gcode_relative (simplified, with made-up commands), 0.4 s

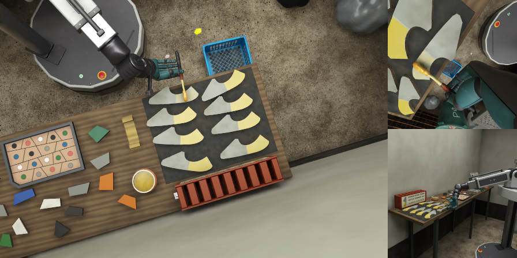R 642 -95 848, 75 56 -35, -36 -11 -93, 6, tips 15 37 122, 21 58 122, 4 57 123, -12 56 118, -28 55 107. Base. Camera 837 -359 2144, -4 8 -100, 90 44 0

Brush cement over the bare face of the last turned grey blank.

G91 G1 X-2.3 Y44.3 Z-0.1 A0.0 B0.0 C-0.4 S0.0
